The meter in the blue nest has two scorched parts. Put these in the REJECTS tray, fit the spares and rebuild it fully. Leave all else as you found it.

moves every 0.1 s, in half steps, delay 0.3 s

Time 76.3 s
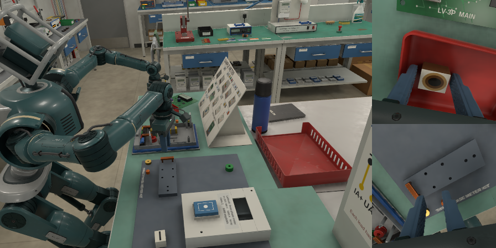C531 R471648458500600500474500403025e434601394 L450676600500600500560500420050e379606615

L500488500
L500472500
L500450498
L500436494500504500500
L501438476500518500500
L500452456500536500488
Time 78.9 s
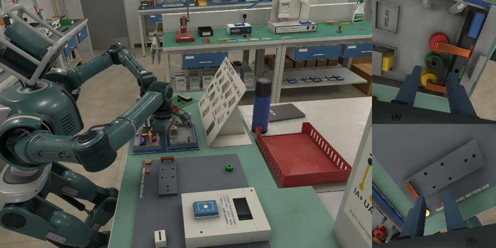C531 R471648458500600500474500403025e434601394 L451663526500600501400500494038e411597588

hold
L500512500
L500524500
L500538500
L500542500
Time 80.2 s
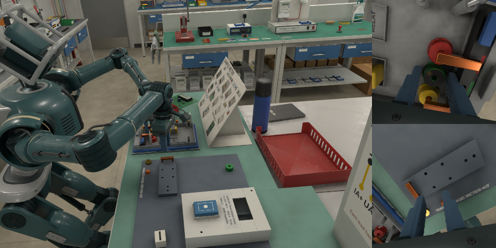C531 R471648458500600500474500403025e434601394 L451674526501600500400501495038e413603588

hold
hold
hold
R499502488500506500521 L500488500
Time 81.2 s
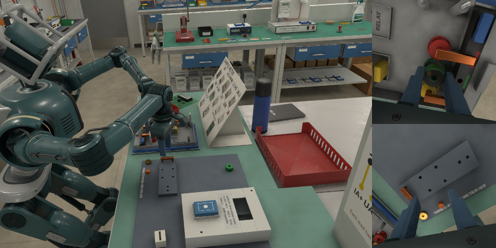C531 R471649453500600500466500406046e432602389 L451668526501600500400501495029e412600588

R497522404500544500500 L516458575500478502500
R497522404500544500500 L521478597500472502500
R497522404500544500500 L523492607500468500500e458506548
R497522404498544500500 L523500611502468500500e458506544
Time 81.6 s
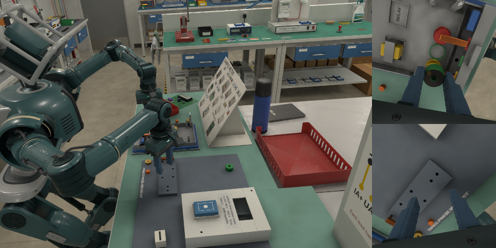C531 R471653434500600500439500421046e423606377 L452653531501600500401501490029e407594590

R497522404498544500500 L523502611502468500500e462510538
R497522404500544500500 L523500611502468500500e466512532
R497520404500544500500 L523502609500468500500e469512529
R496520408500542500500 L521510603500470498500
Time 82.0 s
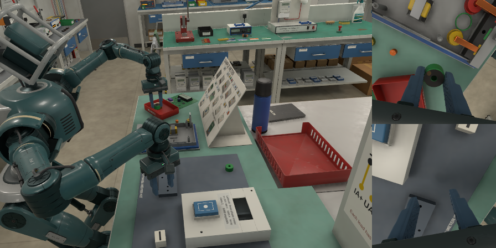C531 R470658414500600501417501444046e412611367 L456650552501600499405500469029e399595600

R496518420498536500500 L520526593502474498500
R499514440498528500500 L513550567502482500500
R500508462500518500500 L508570538502488500500
R499504482 L503580516e502526506
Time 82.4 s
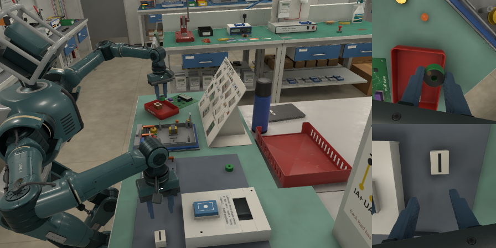C531 R469662394500600501404501473046e402614361 L460651575501600499415500448029e392598606

L500578506e502522504
R500500500 L498566500
L500552498
L500536498
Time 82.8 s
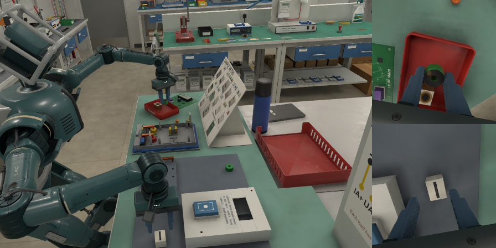C531 R469664384500600501401500487046e398616360 L462664585500600500420501440029e392604608

L500524500
L500512500
L500506500
hold
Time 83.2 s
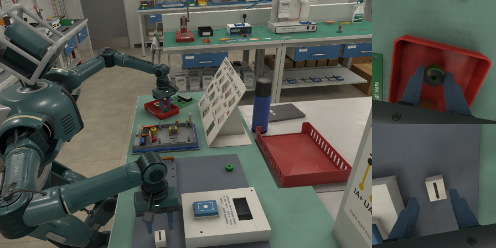C531 R469664384500600500401500487046e398616360 L462675585501600501420501440029e393608609

hold
R500510500 L500504500500500500510
R498524500 L500502500500500500509
R496538500
R496544500
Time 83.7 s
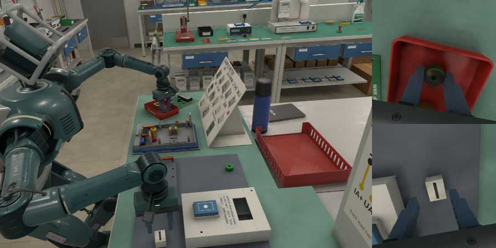C531 R469664384500600500401501486046e398616360 L462676585501600500420501440029e393608609

R498540500500502498500
R500530502
R498516500500500500500
R500506500
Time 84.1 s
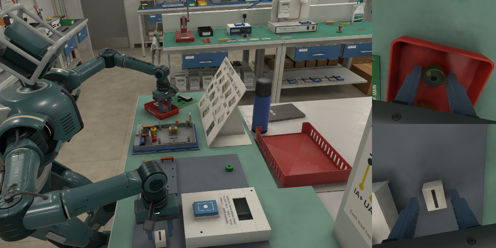C531 R468672384500600500401500487046e398617359 L462676585501600500420501440038e393608609

hold
R500500500500500500460
R500500500500500500460
R500500500500500500460
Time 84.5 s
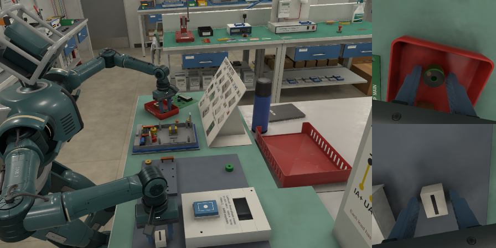C531 R468675384501600500401501487046e397618359 L462676585501600500420501440038e393608609

R500500500500500500467
hold
hold
hold
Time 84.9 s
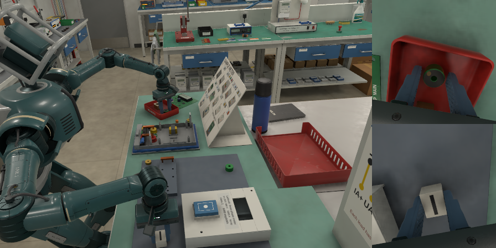C531 R468675384501600500401501487029e398618359 L462676585501600500420501440038e393608609

hold
R500488500 L500488500
R500474502 L500472500
R501458514 L500452500
R502450532 L500438500
R505460560500502500500e525482511 L502428500498500502500e494470496
R506480584 L500424500e500468492
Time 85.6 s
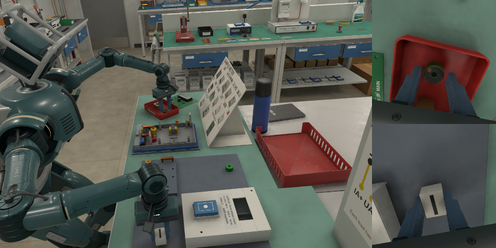C531 R468672385501600500401501487029e397617359 L462672585501600500420501440038e392607609

R507492600 L502424500e498470492
R505498606500502500500 L500430500e498476494
R507498610 L500444500e500480494
R507496608 L500464500e502484494
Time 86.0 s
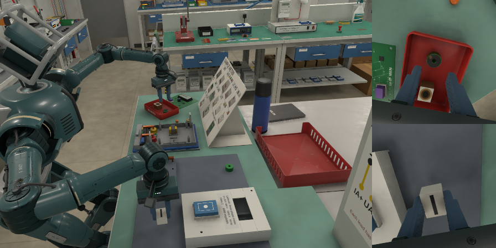C531 R469665399501600500401501488029e402614362 L462657585500600500420500440038e391602608

R507496608502502500500 L500484500
R507496608
R507498608500502500500
R507498606500502500500
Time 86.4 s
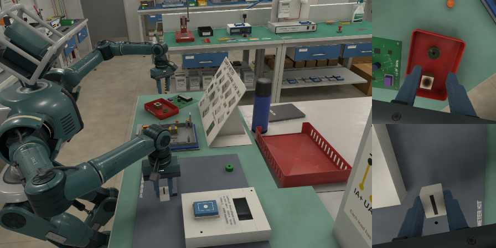C531 R470665421501600500401501489029e414611369 L462647585500600499420500440038e391598607

R507496608e559484571
R507496608502502500500e554484575
R507496606e550486579
R507496608500502500500
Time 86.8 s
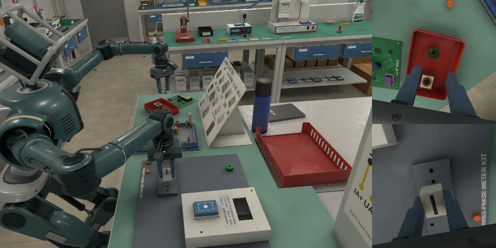C531 R472664444501600500400501491029e427609381 L462647585500600500420500440038e391597607

R507496608500502500500
R507498608
R507498606502502500500
R507496608
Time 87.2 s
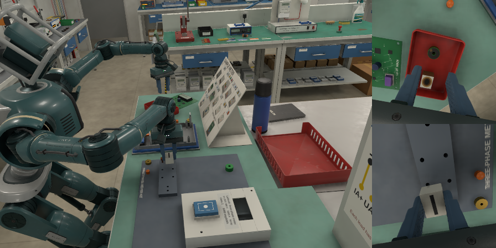C531 R473663466500600500400500492029e438606398 L462647584500600500420500440038e391597607

R507496608502502498500
R505498608500502498500
R505498598500502498500
R506498586
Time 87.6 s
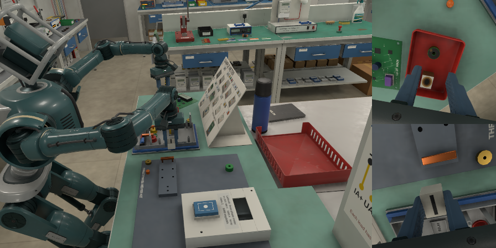C531 R474663489500600500400500493029e444606417 L462647584500600500420500440038e391597607

R505498562
R502498540500502500500
R503498518
hold
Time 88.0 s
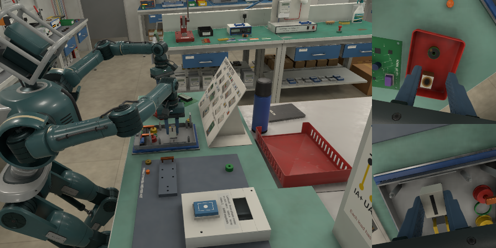C531 R475662509500600500400500495029e445606438 L462647585500600500420500440038e391597607

hold
hold
hold
R500512498
R500528498502500500500
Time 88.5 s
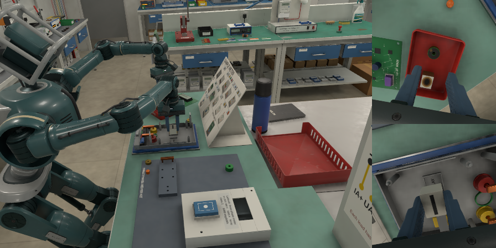C531 R475662512500600500400500496029e445607444 L462647585500600499420500440038e391597607

R500546498
R500552498
R500544498
R500530500
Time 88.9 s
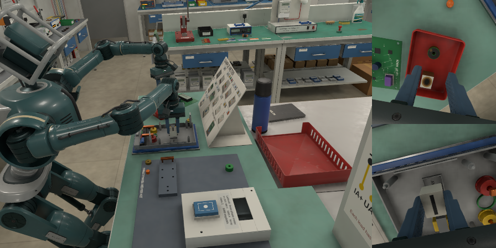C531 R475666512500600501400500495029e445608443 L462647585500600499420500440038e391597607

R498514500
R500506500
hold
hold
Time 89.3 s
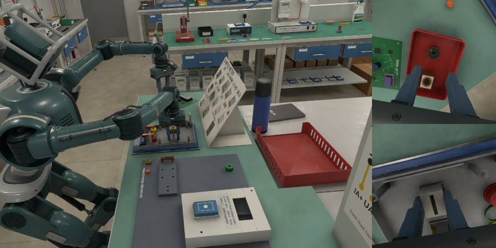C531 R475674512500600501400500496029e446613443 L462647585500600499420500440038e391597607

R500502500500500500517
R500500500
hold
hold
hold
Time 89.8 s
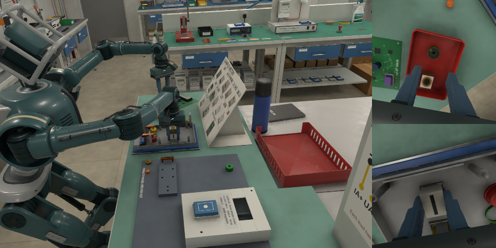C531 R475674512501600501400501496031e446613443 L462647585500600499420500440038e391597607

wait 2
R500486500
R500472500
R500450498e496468498
R500436494
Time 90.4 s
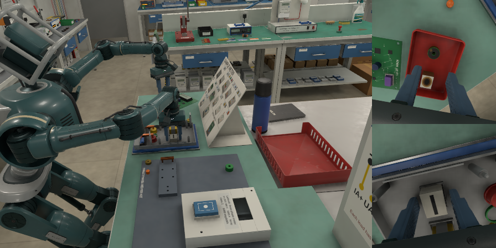C531 R475674512501600501400501496046e446613443 L462647585500600499420500440038e391597607

R507434478500506500500
R512446459500512500497
R521470431500520502500
R526488409500526502500
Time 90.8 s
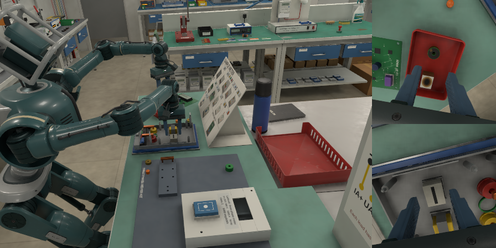C531 R475665511501600501400501496046e445607442 L462647585500600499420500440038e391597607

R529498397498530500500
R531498395498530500500
R531498393500530500500
R531500393500530500500
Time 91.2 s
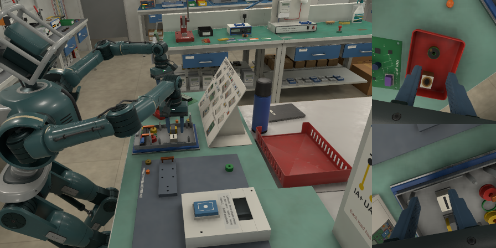C531 R479657498500600501400500509043e445604431 L462647585500600499420500440038e391597607

R531500393500530500500
R529498395498530502500
R531498393498530500500e479494443
R531498393500530500500
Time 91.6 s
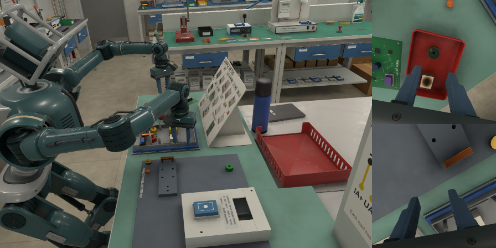C531 R486657476501600501405501530043e443604414 L462647585500600499420500440038e391597607

R531498393500530500500
R529500395500528500500
R531500395498530500500
R531498395498530500500
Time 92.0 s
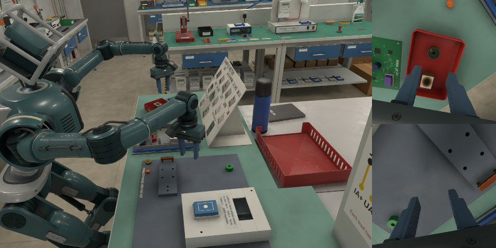C531 R493657454501600501414500550043e439604401 L462647585500600499420500440038e391597607

R531498393500530500500
R531500393500530500500
R531500395500530500500
R531498395498530500500
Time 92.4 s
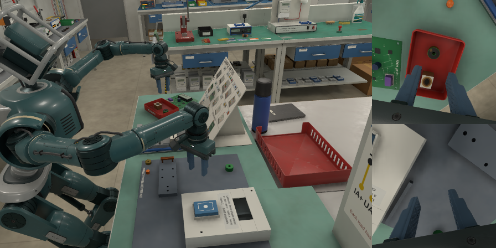C531 R499656432501600500426500568043e435605393 L462647585500600499420500440038e391597607

R529498401498528500500
R524498413498524500500
R519500437500518500500
R512500461500510498500
